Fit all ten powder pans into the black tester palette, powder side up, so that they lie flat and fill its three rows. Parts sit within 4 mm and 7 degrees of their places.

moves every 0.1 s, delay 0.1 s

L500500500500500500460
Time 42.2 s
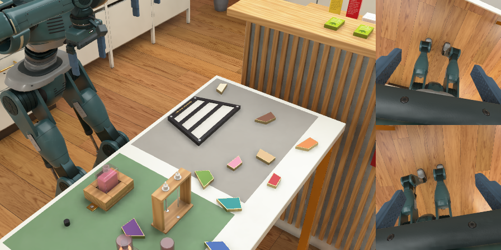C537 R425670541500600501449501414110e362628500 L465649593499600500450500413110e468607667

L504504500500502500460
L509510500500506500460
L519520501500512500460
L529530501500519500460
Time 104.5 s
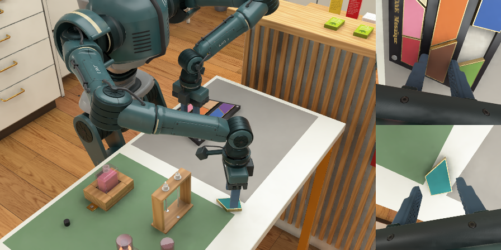C537 R528719452500600500493500600055e455646451 L500722541499600501580501440033e556633577

R500512500 L500504500
R499508500500500499477 L500503500500500500510
L500502500500500500504
R500501500
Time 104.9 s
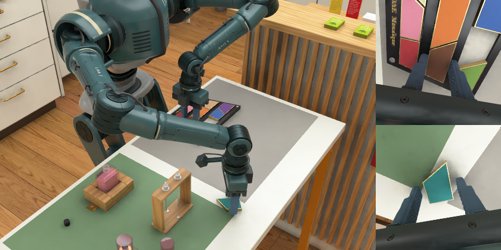C537 R528725452500600500493500600054e455648451 L500724541499600501580501441033e556634577

hold
hold
hold
R500499500 L500499500
R500496500 L500495500
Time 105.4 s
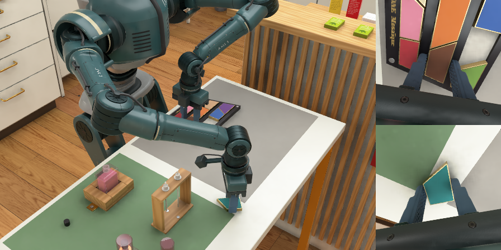C537 R528725452500600500493500600040e455649451 L500724541499600501580501441037e556634576

R500492500 L502490500500499500500
L511486502500493500500
R500496501 L523483505500485500533
R499488507500498501500 L537480509500476500500
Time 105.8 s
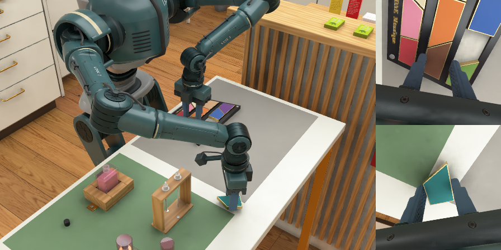C537 R528723452500600500493500600040e455647451 L503719541499600501584501446037e557632579

R498477515500496500500 L547478511500470500500
R496473531500492500500e497481499 L554479513499466500500e513485555
R494475546500487500500 L557481513500464499500e509487553
R493482556500484500500 L558484513500463499500e505492548
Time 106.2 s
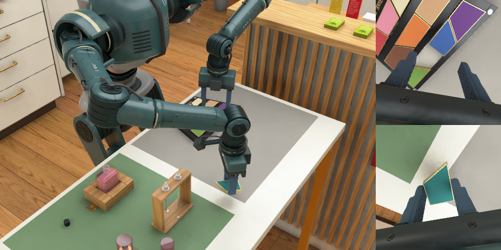C537 R527714462500600500484500599040e454643450 L524710546499600500599501489070e563626599

R492491560500483501500 L559484513500463500500e502495545
R492497561501483501500 L558484513500464500500e499496539
R491500562501483500500 L558484513500464499500e498498533
R491500561501483500500 L555485513501465499500e497497524
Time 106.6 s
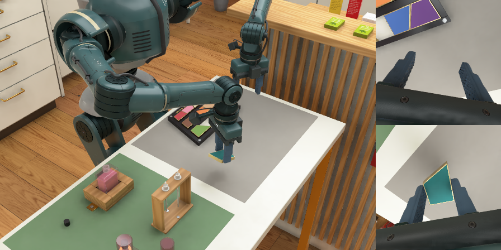C537 R523710487500600500460500592040e457639452 L549704551499600499591501543070e565623619

R492499562501482500500 L553486513501466499500
R492500561500483500500 L544488510500473499500
R492502561500483500500 L534490507500479500500
R492508558501484500500 L521494505500486500500
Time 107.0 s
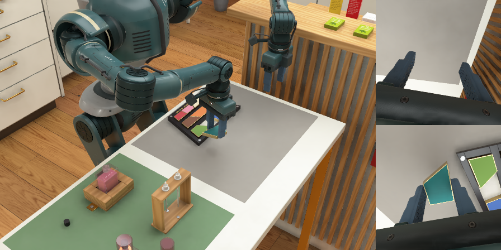C537 R520710514500600499438501578040e468638458 L569698556500600500562500578070e564623628

R493513553501485500500 L512497503500493499500
R494515543501487500500 L505499501500497499500
R495514534500490500500
R497510522500494500500
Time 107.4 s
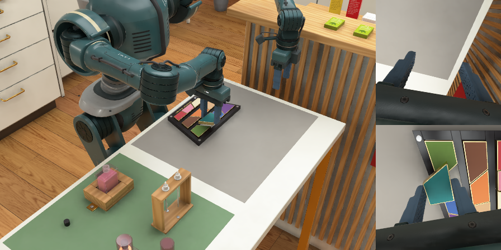C537 R517716535500600500423500564040e481642469 L574697557500600500553500585070e563623629

R498506512500497500500
R500503504
hold
hold
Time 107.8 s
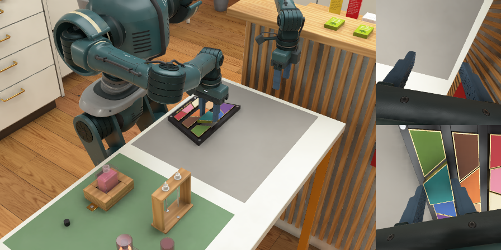C537 R516718540500600500420500560040e485644474 L574697557500600500554500584070e563623629

hold
R500503500
R499506499500500501500
R499508499
R500507500
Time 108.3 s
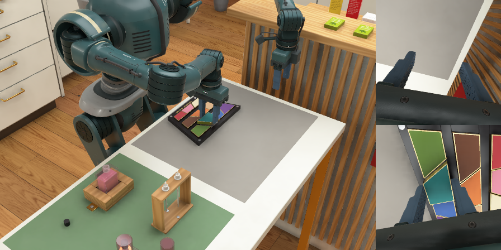C537 R516720539499600500420500560040e485645474 L574697557500600500554500584070e563623629

R500506501
R500506501
R500504500
R500503500500500500510
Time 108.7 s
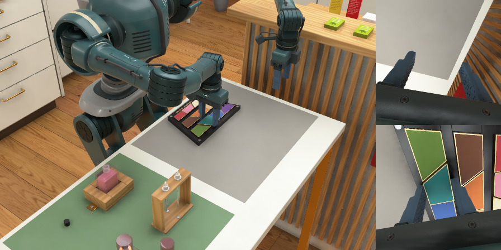C537 R516723540499600500420500560040e485646474 L574697557500600500554500584070e563623629

R500501500500500500504
hold
R500495499
R499490499
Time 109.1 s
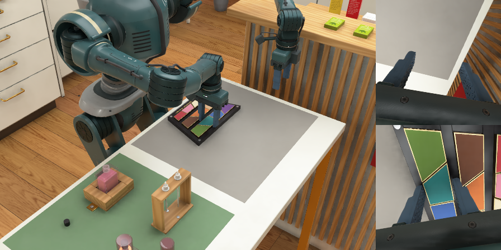C537 R516723540499600500420500560044e485647474 L574697557500600500554500584070e563623629

R492482495500501499500e494485492 Le500500501
R483474491500501500526
R474464485500502500500
R467456480500503500500
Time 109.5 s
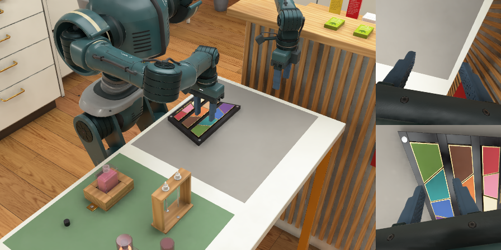C537 R511714537500600500421500561049e483641471 L574697557500600500554500584070e563623629

R464454479500503500500
R465455479500503500500
R470462482500503501500
R476470486500502501500
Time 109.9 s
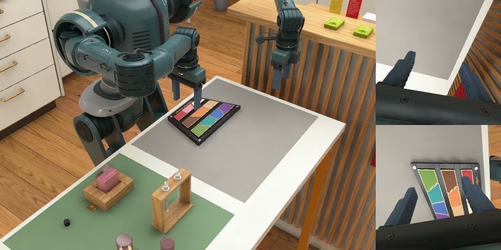C537 R496694528501600500424501565070e469630460 L574697557500600500554500584070e563623629

R484480491
R491488495500501501500
R496495498
R499499499
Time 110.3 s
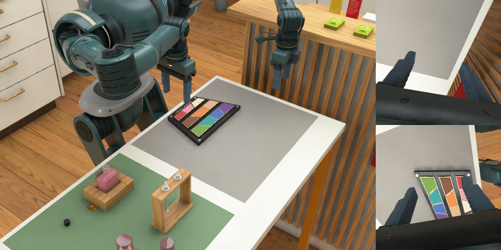C537 R490687525500600500425500566070e460625456 L574697557500600500554500584070e563623629

hold
hold
hold
hold
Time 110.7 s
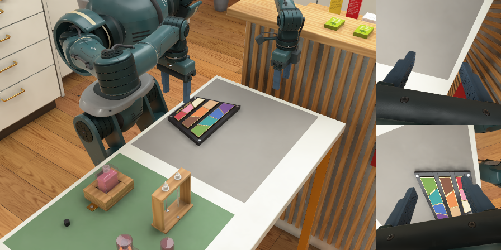C537 R490687524500600500425500566070e459625455 L574697557500600500554500584070e563623629

hold
hold
hold
hold
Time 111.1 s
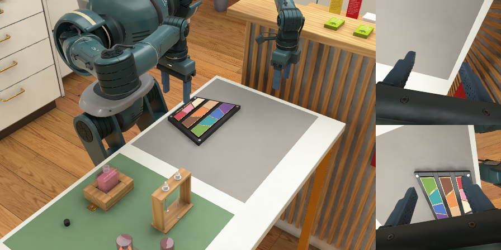C537 R490687524500600500425500566070e460625455 L574697557500600500554500584070e563623629

done
